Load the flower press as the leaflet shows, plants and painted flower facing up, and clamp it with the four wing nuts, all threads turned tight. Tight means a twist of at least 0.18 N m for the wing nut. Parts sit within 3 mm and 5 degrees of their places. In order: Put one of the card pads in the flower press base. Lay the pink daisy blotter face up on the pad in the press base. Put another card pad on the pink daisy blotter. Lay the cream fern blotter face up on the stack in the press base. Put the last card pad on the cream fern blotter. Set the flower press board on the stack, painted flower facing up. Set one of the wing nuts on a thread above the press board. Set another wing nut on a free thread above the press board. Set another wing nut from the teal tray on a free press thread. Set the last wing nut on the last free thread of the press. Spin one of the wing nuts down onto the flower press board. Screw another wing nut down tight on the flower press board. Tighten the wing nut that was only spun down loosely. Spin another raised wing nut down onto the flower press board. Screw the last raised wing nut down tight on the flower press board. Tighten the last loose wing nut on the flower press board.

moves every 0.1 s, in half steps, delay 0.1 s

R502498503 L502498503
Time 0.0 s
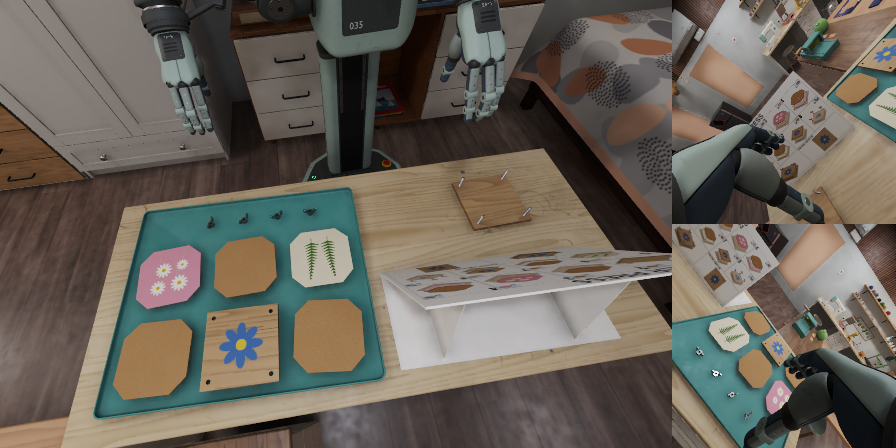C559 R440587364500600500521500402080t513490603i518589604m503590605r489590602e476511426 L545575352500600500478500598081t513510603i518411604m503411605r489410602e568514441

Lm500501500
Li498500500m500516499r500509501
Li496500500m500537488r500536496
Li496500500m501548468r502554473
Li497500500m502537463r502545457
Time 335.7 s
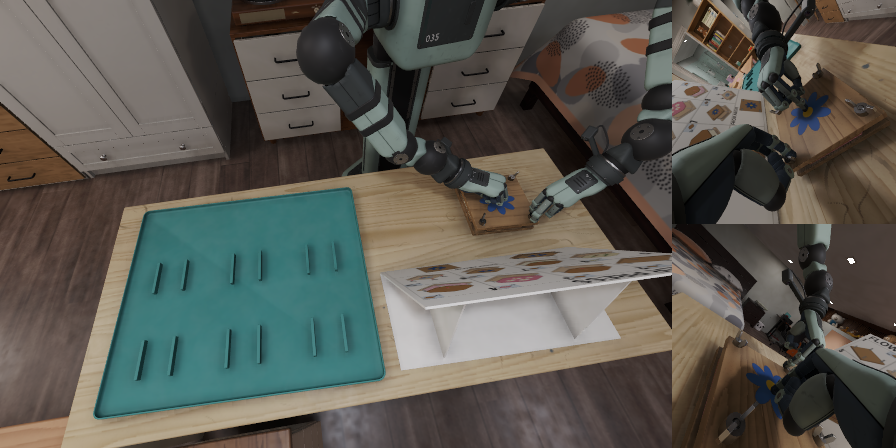C559 R586646354547588498582455464000t517537567i514541605m505536563r492534555e494566368 L609643343500600500593500537011t518463568i520446607m497433605r491466556e639552404

Ri499507501 L499502498500498500500m505495498
L496502501500468500500
L494502505499436498500m505495500
Ri498507501 L492502506499424498500m504494502
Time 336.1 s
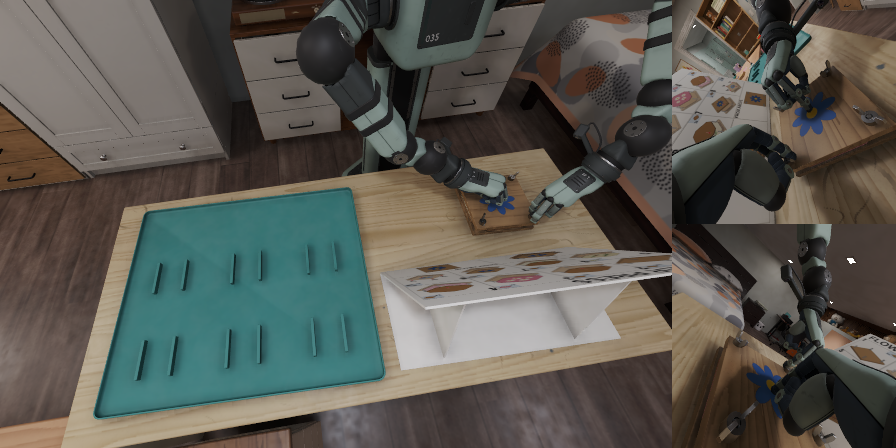C559 R586646354547588498582455464000t517537567i514541605m505536563r492534555e494566368 L608643344499600501585500553009t518463568i519449607m498433603r491466556e639550405

Ri499507501 L492502503499422498500i498509497m505497503e487464516
Ri499507501 L494500502500420500500m505500503
L492498503500424500500i499505498m505502502
L494492502499442498500m502503500
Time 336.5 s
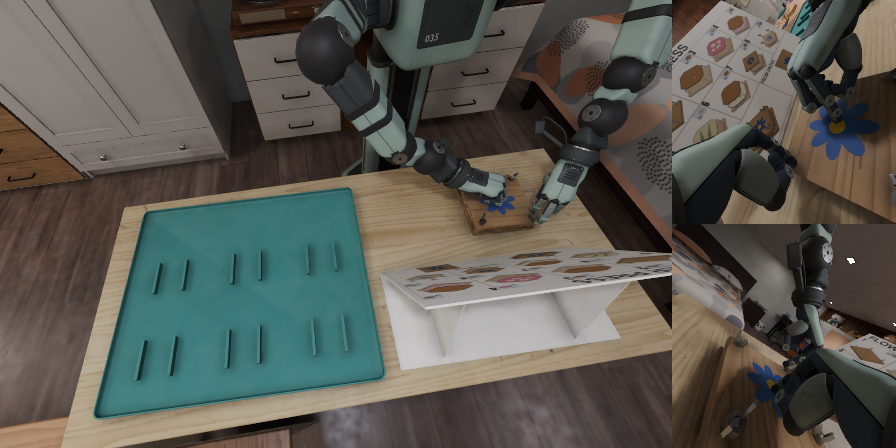C559 R586646354547588498582455464000t517537567i514542605m505536563r492534555e494567368 L606643345500600500538500592007t518463568i516457604m503430606r491466556e635542408

L496484501500460500500m500502499
Ri499507501 L498480501500468500500
R501528502i498508501 L498480501500470500500m499500499
R501506502 L500482500500482500500
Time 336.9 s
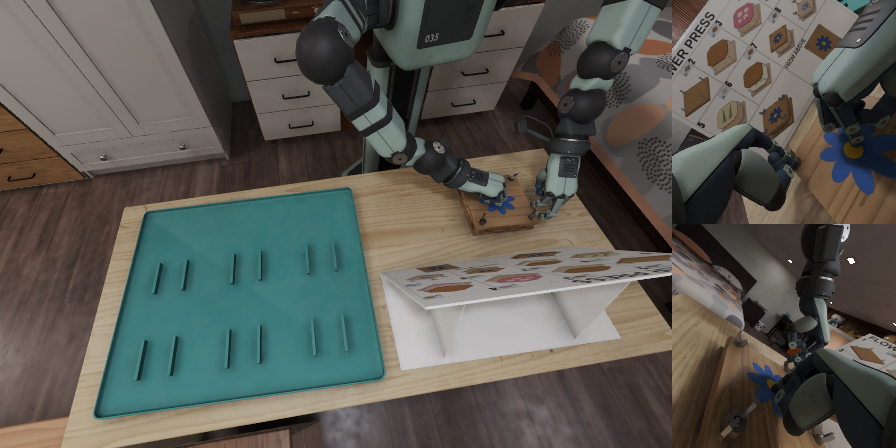C559 R586646354547588498582455464000t517537567i514542605m505536563r492534555e494567368 L605639345500600500508500600004t518463568i516459603m504433606r491466556e627536409

R501480502 L502480499
R504446502i499506501 L502476503
R496422508501502504500i500499499 L501470512500504500500
R473426521503506513500i501495499e475424533 L509464534500520500500
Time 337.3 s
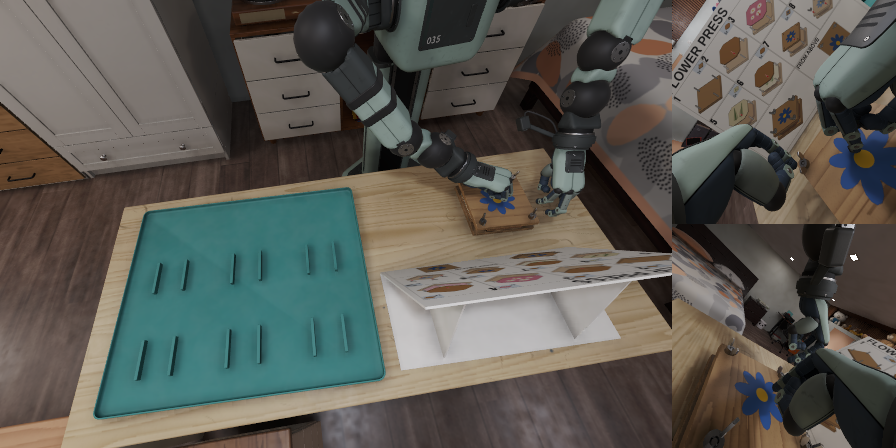C559 R586639354544590499583458463000t517537567i513546606m505536563r492534555e493561370 L605635345500600500503500600005t518463568i516459603m504432605r491466556e625533412

R454438532503510523500i501495499e471416544 L519462556500538500500
R443448537504512530500 L527464573500550500500
R438458541504514535500 L530464580500554500500
R434464542504516535500 L532464582501556502500
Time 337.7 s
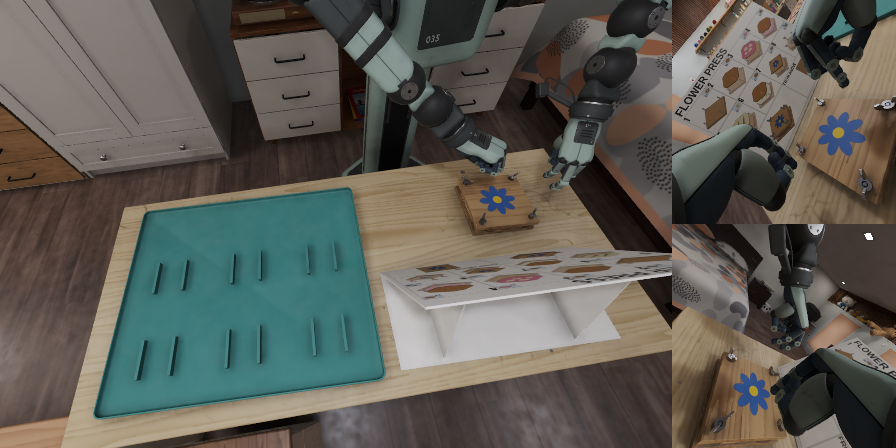C559 R574626361527596498586475455000t517537567i515540605m505536563r492534555e487542380 L609626358500600500532500595005t518463568i516459603m504432605r491466556e635526422

R434466539504516535500 L529466579501556502500
R443470535505514532500 L523472568500548500500
R457478526503510523500 L518478552500536500500
R474488513503504513500 L509488528502520499500
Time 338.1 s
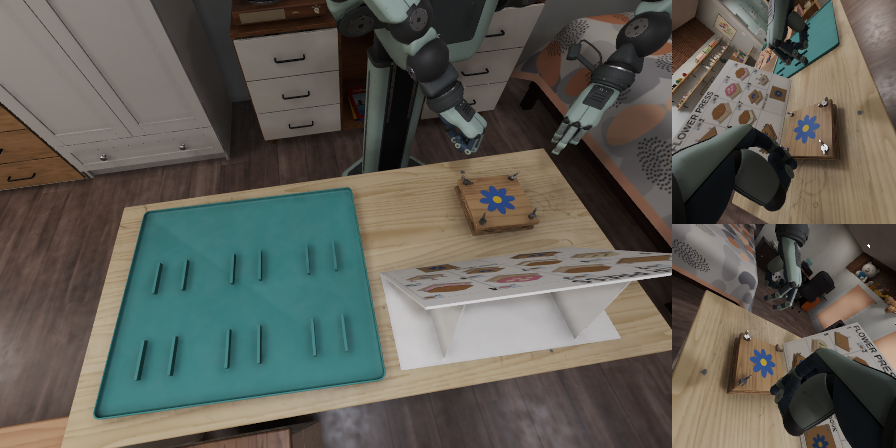C559 R561619369504600499584496446000t517537567i515540605m505536563r492534555e487525395 L615619373500600499565501576005t518463568i516459603m504432605r491466556e649523438

hold
R497500500
hold
hold
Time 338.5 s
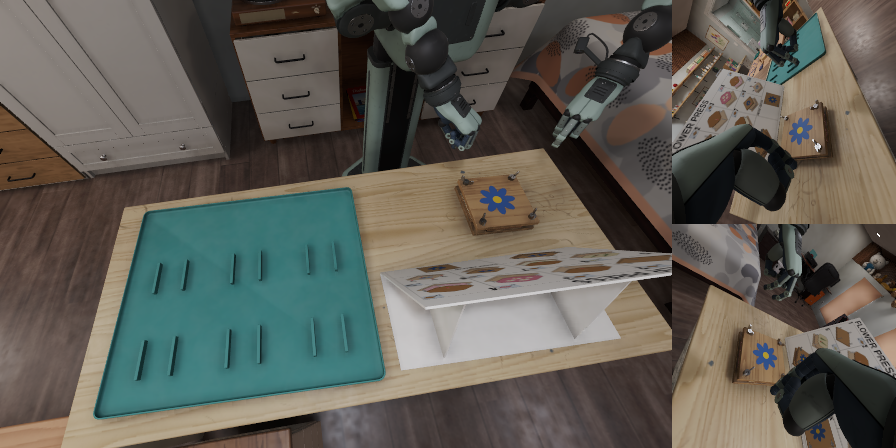C559 R558618369500600500583500445000t517537567i515540605m505536563r492534555e488522399 L616618375500600500570500572005t518463568i516459603m504432605r491466556e650523442

hold
L498498504
L497498505
hold
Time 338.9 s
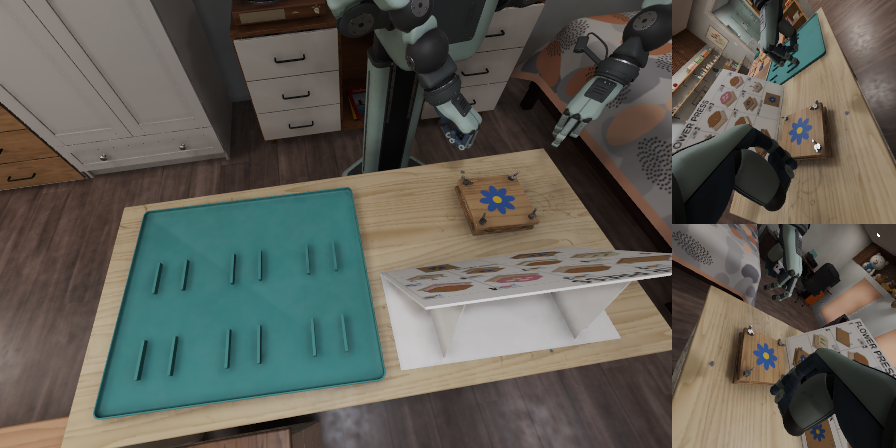C559 R558618370500600500583500445000t517537567i515540605m505536563r492534555e488522399 L616618376500600500569500572005t518463568i516459603m504432605r491466556e650522442

R500498503
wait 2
Li500499500
Lt499500506i500493502m500499500r500500501
Lt498507524i500477505m500493501r500502511
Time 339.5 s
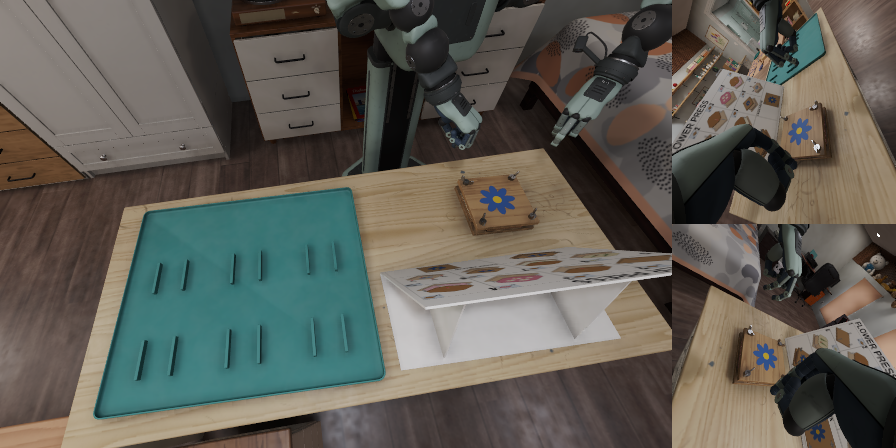C559 R558618370500600500583500445000t517537567i515540605m505536563r492534555e488522399 L616618376500600500569500572005t518463568i516459603m504432605r491466556e650522442

Lt496528536i501466504m500486501r499491533
Lt495543529i502465500m500484500r498461545
Lt497538515i502477498m500485499r498446535
Li501484496m500490499r499452515
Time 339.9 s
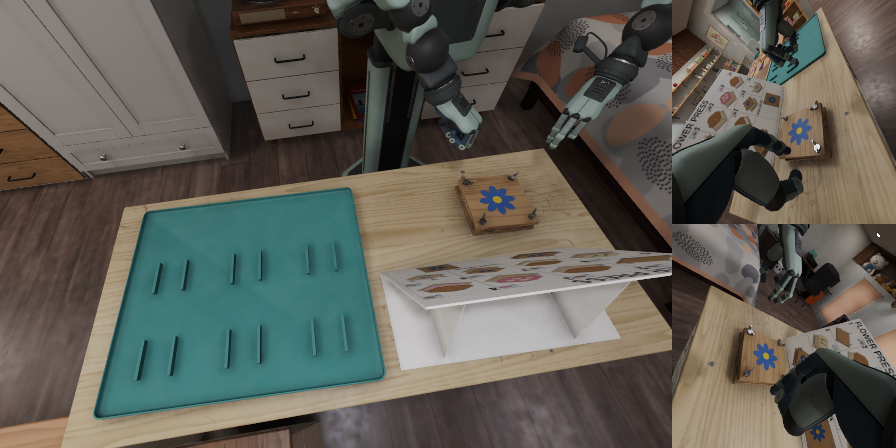C559 R558618370500600500583500445000t517537567i515540605m505536563r492534555e488522399 L616618376500600500569500572048t514484602i516427608m504420606r491459588e650522442

Lt500509499
Lt500506498r500490498
hold
hold
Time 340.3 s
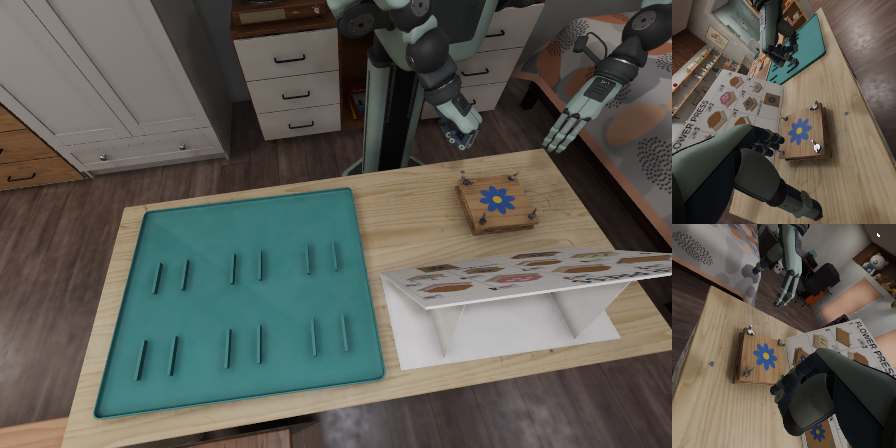C559 R558618370500600500583500445000t517537567i515540605m505536563r492534555e488522399 L616618376500600500569500572081t513506604i517412604m503411605r489413603e650522442

hold
Rt500500502i499503501
Rt499499515i499513503m499501509r500499504
Rt497484532i500530504m498511528r499502522
Rt496464534i502538501m498537540r498524543
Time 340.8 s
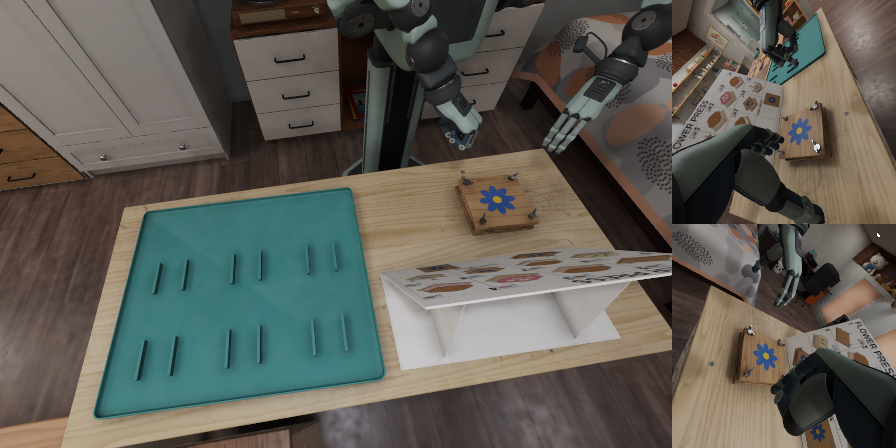C559 R558618370500600500583500445000t517537571i514543606m505536564r492533556e488522399 L616618376500600500569500572081t513510603i517411604m503410605r489410602e650522442

Rt496455522i502534498m499549533r498547542
Ri503521497m500544515r499549526
Ri502513497m500523502r500533506
Rt500493498i502509497m500509499r500515499
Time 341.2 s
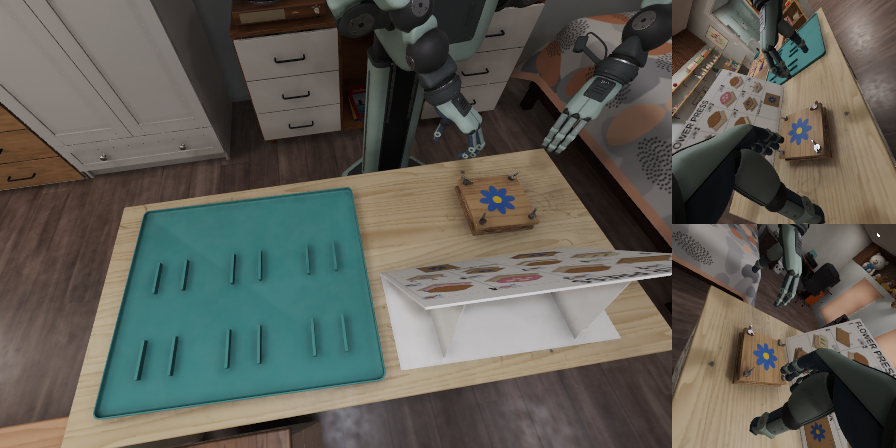C559 R558618370500600500583500445071t513496605i516580607m503581606r490571604e488522399 L616618376500600500569500572081t513510603i517411604m503410605r489410602e650522442

Rt500497499r500509498
hold
hold
Rr500502500
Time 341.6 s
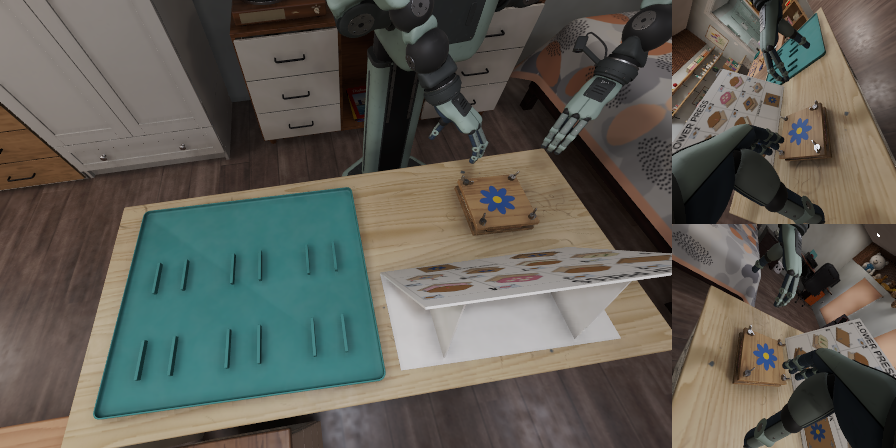C559 R558618370500600500583500445080t513490603i517585605m503589605r490588602e488522399 L616618376500600500569500572081t513510603i517411604m503410605r489410602e650522442

hold
hold
hold
hold
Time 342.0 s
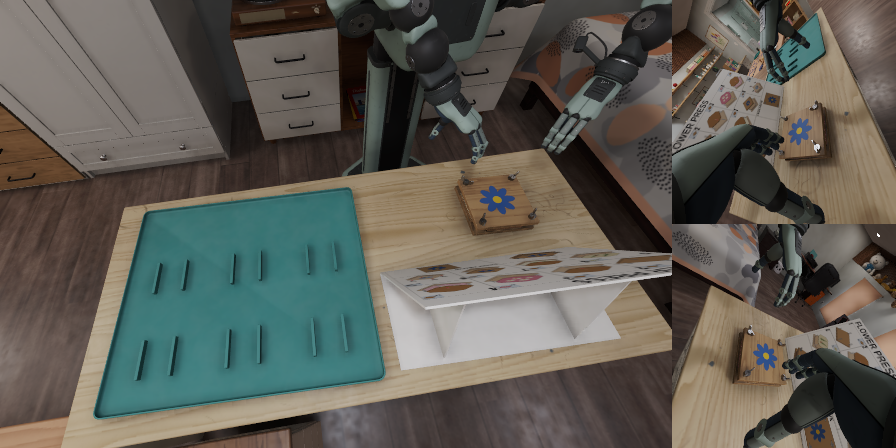C559 R558618370500600500583500445080t513490603i518585605m503589605r490590602e488522399 L616618376500600500569500572081t513510603i517411604m503410605r489410602e650522442

hold
hold
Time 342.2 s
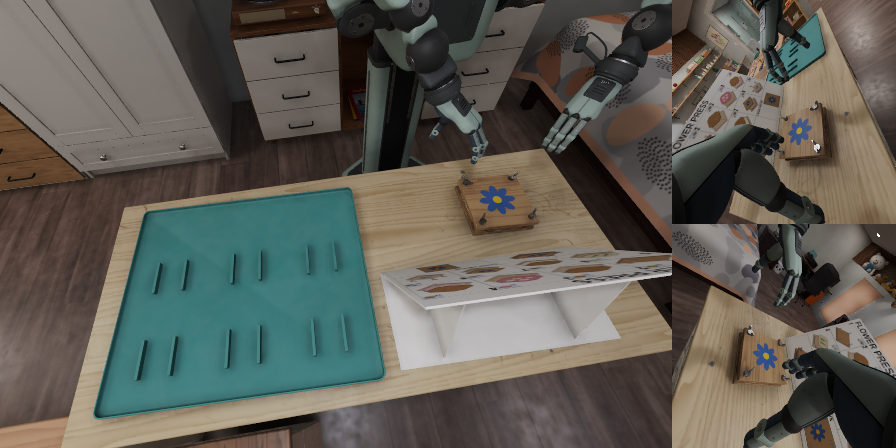C559 R558618370500600500583500445080t513490603i518585605m503589605r490590602e488522399 L616618376500600500569500572081t513510603i517411604m503410605r489410602e650522442

hold
hold
hold
hold
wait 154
done
